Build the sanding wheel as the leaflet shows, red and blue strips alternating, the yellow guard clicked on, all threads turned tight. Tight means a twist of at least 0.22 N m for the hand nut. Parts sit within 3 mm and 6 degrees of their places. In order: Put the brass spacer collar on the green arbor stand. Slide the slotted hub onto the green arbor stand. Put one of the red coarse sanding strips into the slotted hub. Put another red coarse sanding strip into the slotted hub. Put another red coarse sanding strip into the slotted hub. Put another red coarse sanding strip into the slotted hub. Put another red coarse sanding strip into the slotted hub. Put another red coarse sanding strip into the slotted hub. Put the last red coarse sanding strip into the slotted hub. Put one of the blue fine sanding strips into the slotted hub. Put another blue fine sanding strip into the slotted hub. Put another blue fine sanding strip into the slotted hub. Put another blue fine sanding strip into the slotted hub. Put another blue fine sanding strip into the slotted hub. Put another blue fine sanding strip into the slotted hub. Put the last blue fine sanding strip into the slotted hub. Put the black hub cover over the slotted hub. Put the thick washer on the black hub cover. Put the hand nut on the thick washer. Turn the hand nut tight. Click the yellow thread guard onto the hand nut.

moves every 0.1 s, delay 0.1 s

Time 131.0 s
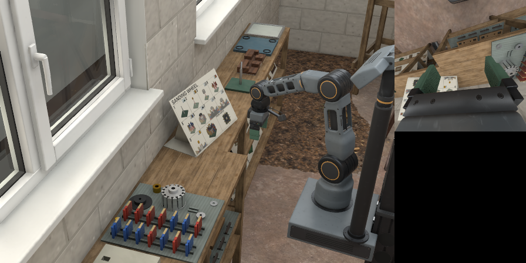C532 R569789716501600500459500409094e625706663

hold
B500500502
B502500506
B504500512
B505500519
B506500525
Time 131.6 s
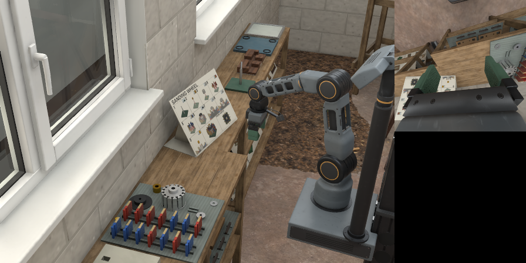C532 R566789714501600499461500408094e624706662

B508500531
R499500500 B510500536
B512500542
R500500499 B514501548
B515501553
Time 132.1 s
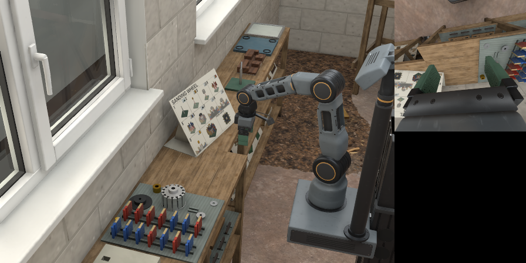C532 R553789705501600500474500404094e618706661

B516501557
B517501560
B519501565
B519501569
B520501572
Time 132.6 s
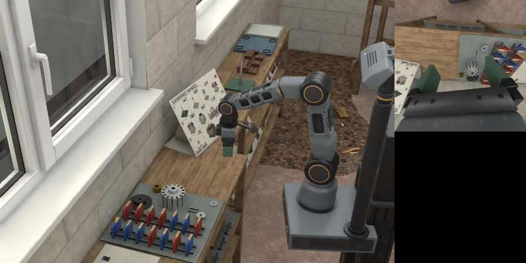C532 R533789684501600500496500400094e607706656

B521502576
R499500499 B522502579
B523502581
B524502582
B524502583
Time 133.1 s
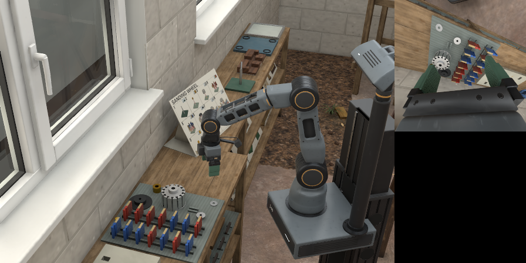C532 R516789652501600500525500403094e594706647

B524502586
B524502586
B524502587
B524502585
B524502585
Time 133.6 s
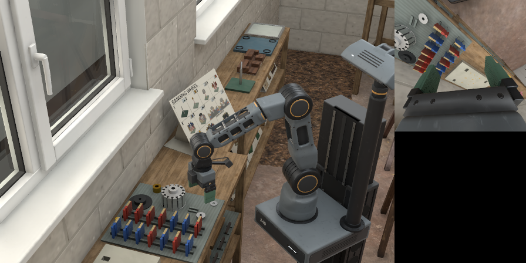C532 R509789613501600500555500416094e584706633

B524502584
B524502584
B523502580
B522502578
B521502576
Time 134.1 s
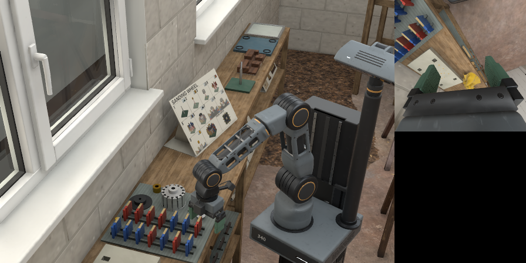C532 R513789574501600501578500437094e579706617

B520502572
B520502568
B519502565
B517502561
R500500501 B515502555
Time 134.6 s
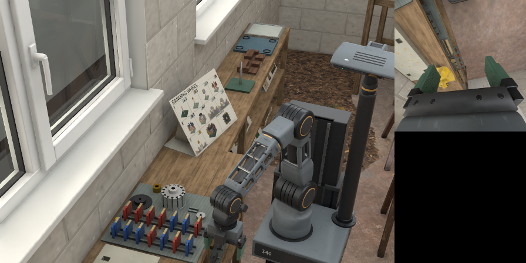C532 R527789544501600501591500460094e579706602

B515501551
B513501546
B511501541
B510501537
B509501531
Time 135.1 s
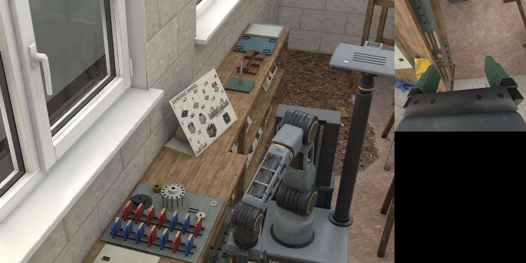C532 R540789527500600501597500476094e582706592

R499500500 B507501525
B505501518
B503501513
B501501507
hold
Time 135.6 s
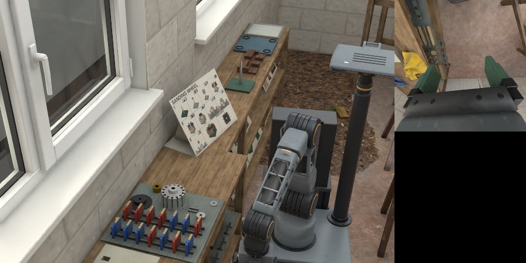C532 R546789520500600501599500483094e583706588

hold
hold
B499500499
B491500495
B477500487
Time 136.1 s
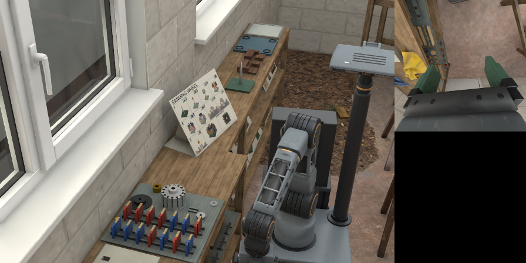C532 R546789521500600501599500483094e583706588

B462501482
B451501480
B444501477
B442501474
B444501473
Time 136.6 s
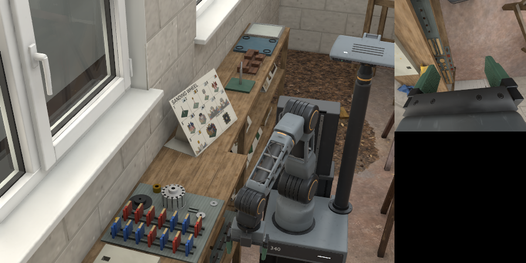C532 R542789549500600501597500474094e585706609

B452500477
B464500483
B478499489
hold
hold
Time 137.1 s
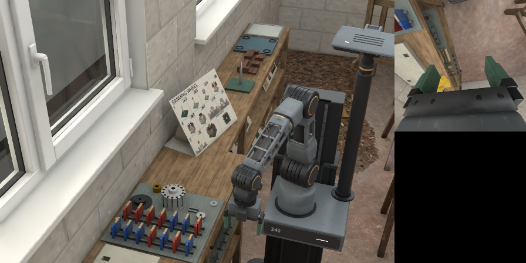C532 R542789572500600501595500468094e590706632

hold
hold
hold
hold
hold
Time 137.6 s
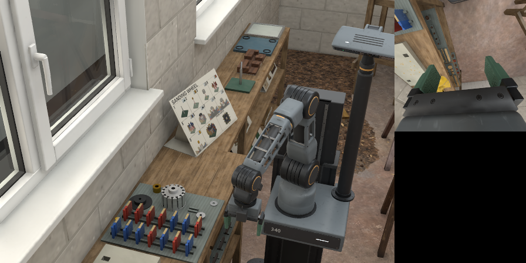C532 R542789571500600501595500468094e590706632

hold
hold
R495502508501505500460 B500500500
R490505518502511499460
R484509530504519498460
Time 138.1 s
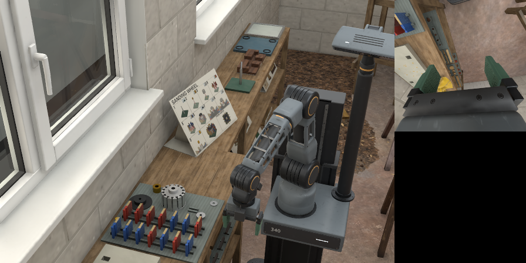C532 R540790574501600502593500463093e589706633

R479512540506525497463
R474515548506530495500
R471516553506533494500
R470517555507535493500
R470517554506535492500
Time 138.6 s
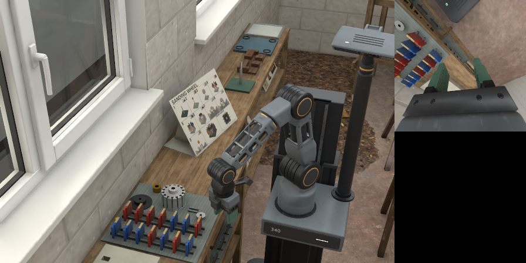C532 R527797598512599509562499421052e585707634

R470517554505535491500
R471516554504535491500
R471516553503535490500
R471517552501535490500
R470517553500535490500
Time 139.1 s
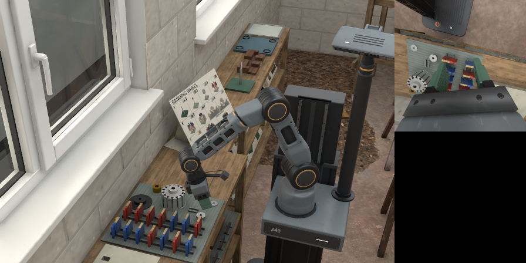C532 R512806626534594500501500400052e567712637

R470517552499535490500
R469517551497535490500
R468517551496535491500
R468517551495535491500
R468517550493535492500
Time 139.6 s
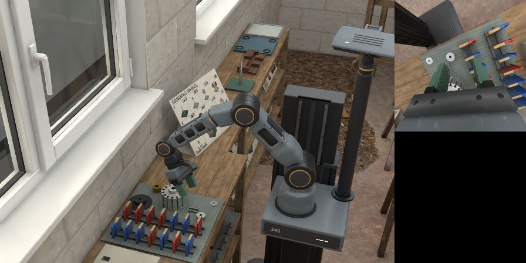C532 R495814653542586470440501420052e547725652

R467518550492535494500
R466518551492536495500
R466519550491536496500
R465521549491536497500
R465525547491538499500
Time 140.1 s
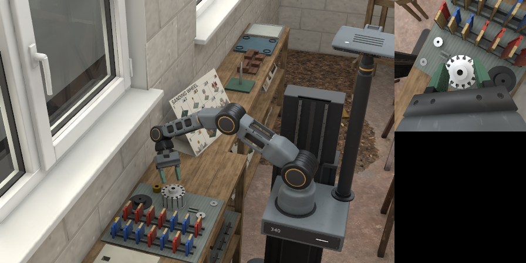C532 R478824680519574436404502474052e536747675

R465528545490539501500
R470530537491535503500
R476531527493531503500
R484525516496523503500
R490518509498516503500
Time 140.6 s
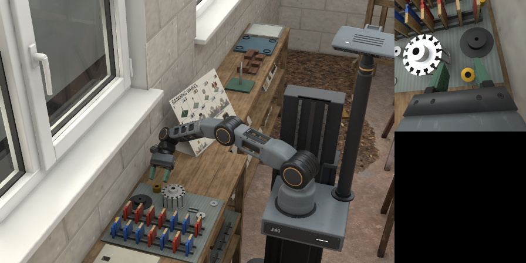C532 R462839699474563427406502535052e536770690

R494509503499509502500
hold
hold
R500500500
R500501500
R500507500
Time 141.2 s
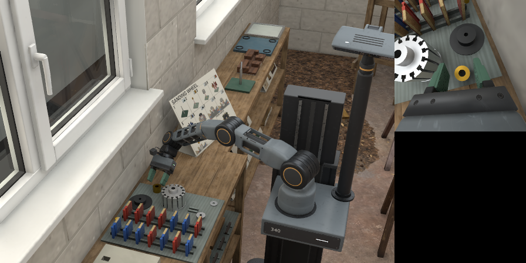C532 R460843701465562430411500545052e537771691

R500514500500500500460
R500517500500500500460
R500515500500500500460
R500509500
R500503500500500500460
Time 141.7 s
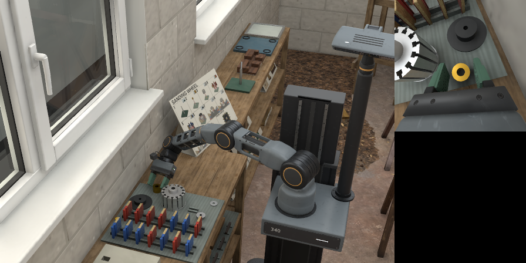C532 R460849701465562429411500545049e536776691

R500500500500500501460
hold
hold
hold
R502491499501498500500
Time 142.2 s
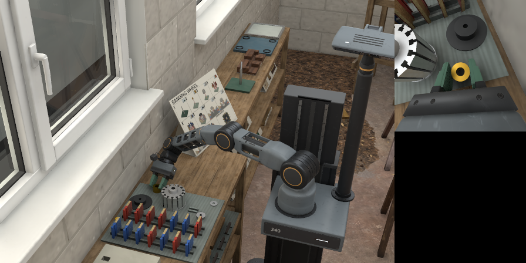C532 R460850701465561429411500545035e536777692

R506481499501495499500
R515475499501487499500
R527474500501476499500
R539472503503463499500
R549471508505454499500
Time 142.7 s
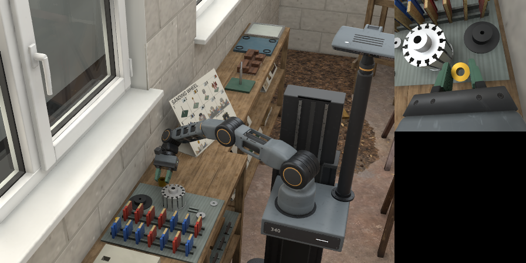C532 R469839701484563424402500520035e537772691

R555472516507449500500
R556473525508447501500
R555472534508447502500
R552471540506447502500
R548469547502446500500
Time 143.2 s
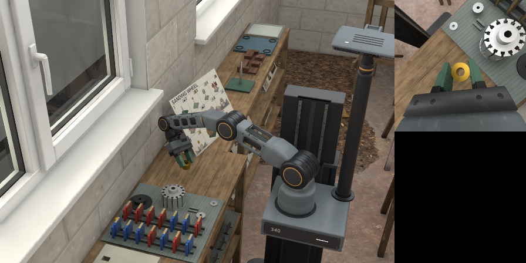C532 R497825714546573449426500433035e538764690

R543468551499446497500
R538467555498447493500
R534467555499450491500
R528470550501456491500
R522475542502463492500
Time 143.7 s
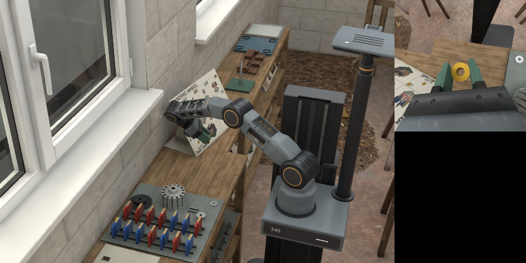C532 R518808741573568507510500400035e543749688

R515481532502472494500
R509487521501481496500
R504493511501490498500
hold
hold
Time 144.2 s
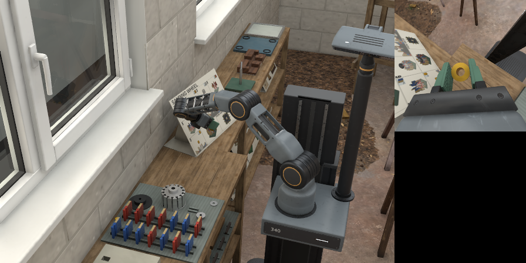C532 R524801753570561536546500411035e549738685

hold
B498500500
B494500500
B488500500
B480500500
B473500500
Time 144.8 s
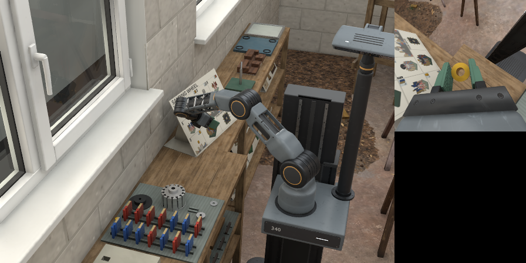C532 R525801756570561536546500411035e550738688

B467500501
B461500501
B455500501
B450500500
B445500501
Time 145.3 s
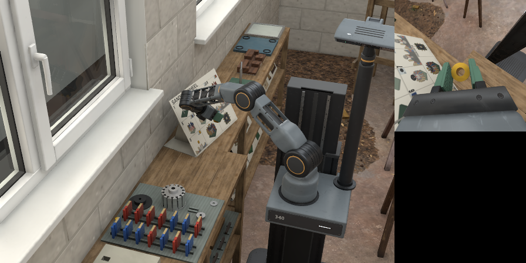C532 R531801773570561536546500411035e556738705

B441500501
B438500501
B434500501
B430500501
B428500502
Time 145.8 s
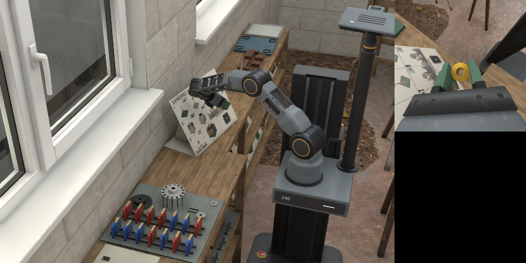C532 R540801803570561536546500411035e566738735

B428500502
B426500502
B426500501
B428500501
B428500501
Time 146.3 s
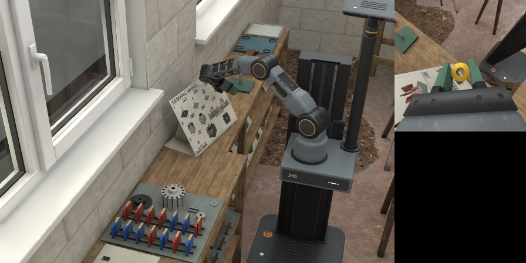C532 R553801841570562537547500412035e578738773

B429500501
B431500501
B436500502
B440500502
B444500501
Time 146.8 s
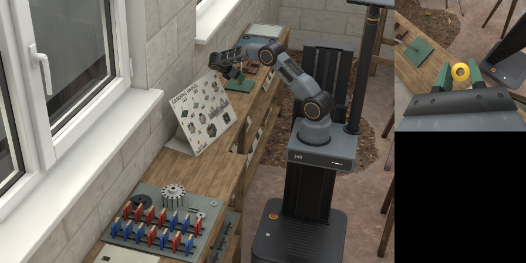C532 R564801876570562537547500412035e590738808

B447500501
B453500501
B459500501
B465500500
B471500500
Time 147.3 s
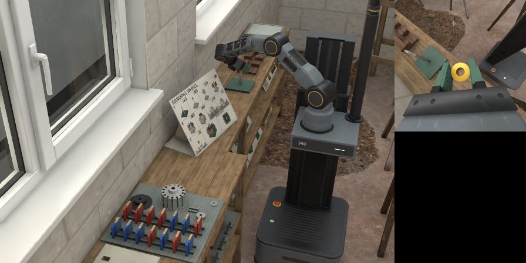C532 R572801901570562537547500412035e598738833

B477500500
B484500500
B491500500
hold
hold
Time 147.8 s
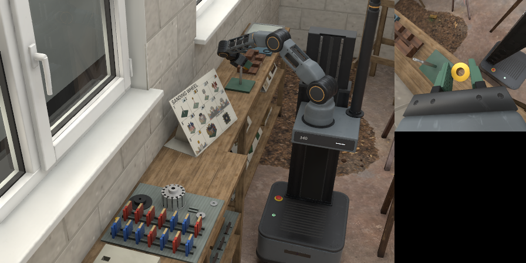C532 R575801912569562537547500412035e601738844

hold
hold
R496502507500494500500
R491505516500488500500
R486508526500480500500
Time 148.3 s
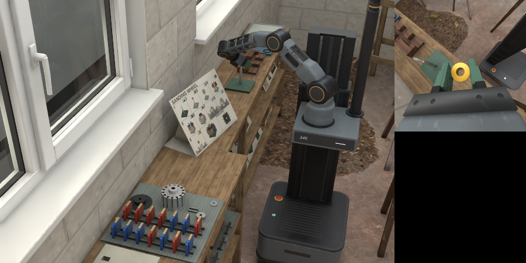C532 R574801913568562540550500414035e601738844

R482510533500474500500
R480512535500471500500
R479511533501472500500
R484508525501478500500
R489505517500485500500
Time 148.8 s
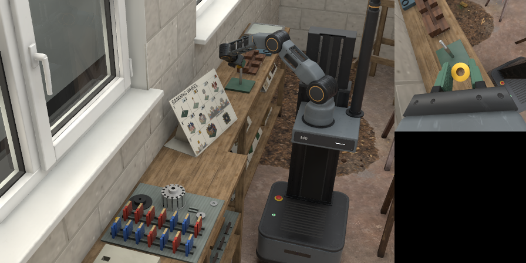C532 R565807929545562565582499443035e601741847

R495503509500492500500
hold
hold
hold
R504499512
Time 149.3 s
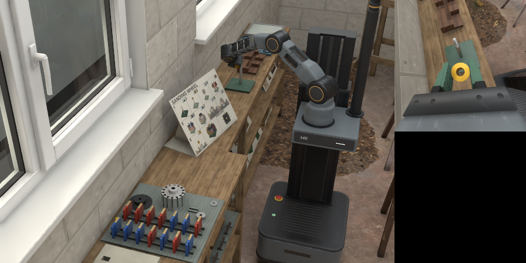C532 R562809934536561570589499455035e602742848

R509499526
R515500538
R516500543
R515501539
R511506530
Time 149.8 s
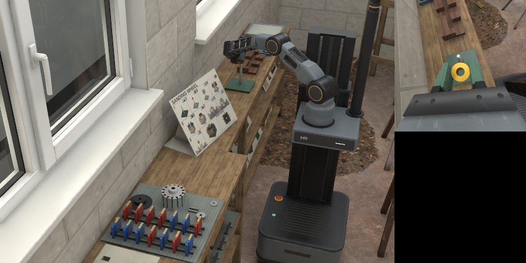C532 R567809948536562570589499455035e603748855

R506515516
R502524506
R500526501
R500523500
R500518500
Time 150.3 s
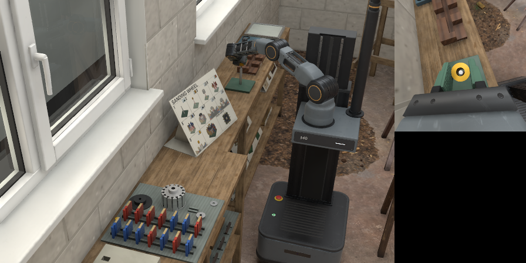C532 R570818957536562570589499455035e604758861

R500512500
R500506499
hold
hold
hold
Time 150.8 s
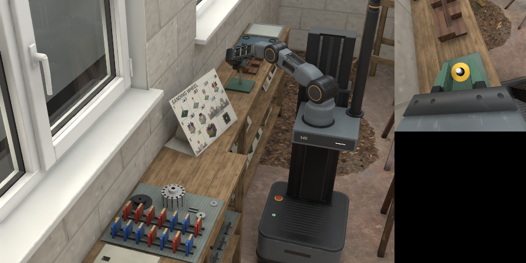C532 R570824957536562570589499455035e603761861

R500509500
R500519500
R500526500
R500526500
R500527500
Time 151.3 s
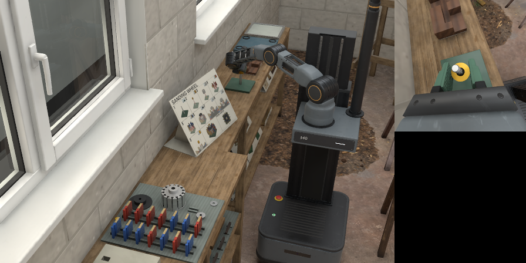C532 R570831957536562570589499455035e602766862

R500527500
R500527500
R500525500
R500519500
R500512500
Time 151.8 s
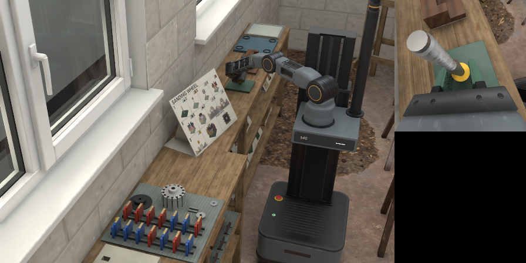C532 R570845957536562570589499455035e601777864

R500505500
hold
hold
R500502500500500501517
hold
hold
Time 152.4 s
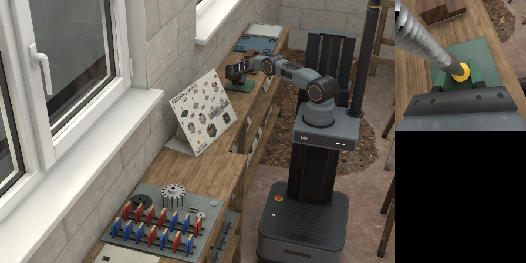C532 R570848957535561571589500455035e601779864

hold
hold
hold
hold
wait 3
R495492491
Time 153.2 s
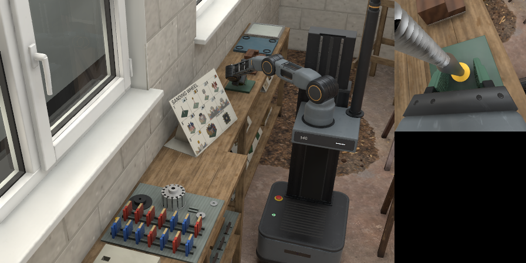C532 R570849957535562570589500455052e601779864

R490483480500500500504
R487474466499500500500
R486471455498500500500
R489471446497500501500
R493475439495500503500
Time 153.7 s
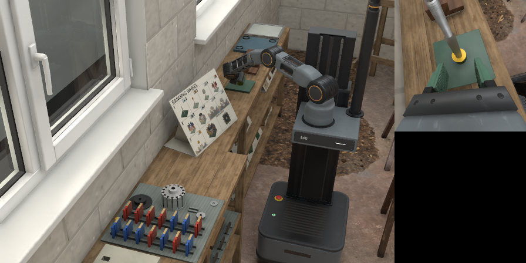C532 R565839944535562570590500456056e598763858

R497479435494500503500
R500482434493500503500
R501485434493500504500
R502486433492500505500
R501488433491500504500
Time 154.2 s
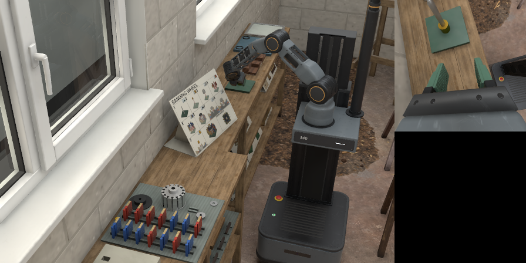C532 R564828910529571564590501457056e600736840

R499489432491500504500
R496492432491500504500
R492494432491500504500
R486497433490501504500
R481499434490501504500
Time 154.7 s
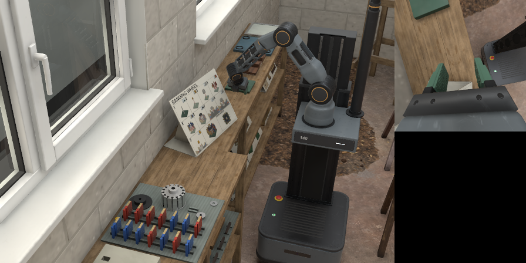C532 R562823874523582553591502458056e606722823

R477502435490500504500
R473503435490500504500
R471504437490500503500
R470505437490500503500
R469506436491500504500
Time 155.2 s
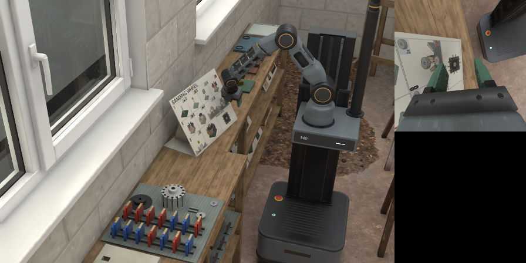C532 R550823840517591538590501457056e604721811

R469506437491500504500
R469506438491500504500
R468506438491500504500
R468506438491500503500
R467506437491500503500
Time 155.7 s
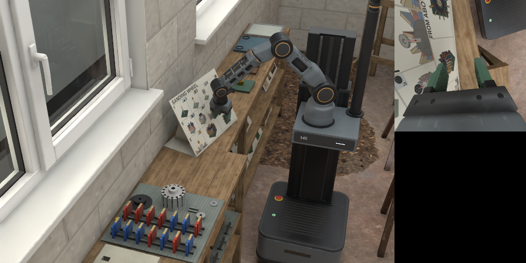C532 R534826806511596524590501456056e597727799

R467506437491500504500
R468506438492500504500
R468506438492500504500
R468506438492500504500
R469505441493499503500
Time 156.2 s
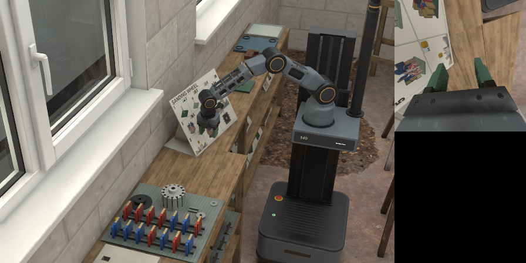C532 R517829774505599510590500456056e588741787

R472505447493499503500
R478505458495500503500
R485503471496500502500
R492501485
hold
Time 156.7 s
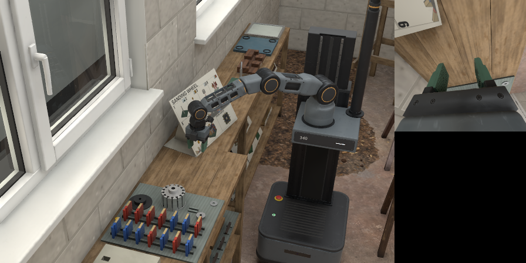C532 R504831749501600501590500457056e581761777

hold
hold
hold
B506500500
B517500500
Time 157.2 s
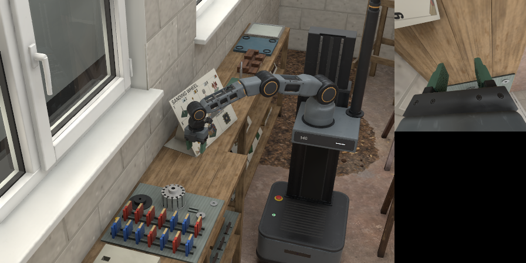C532 R504831748500600500590500457056e581762777

B529500500
B540500499
B550500499
R500501499 B558500499
B563500499
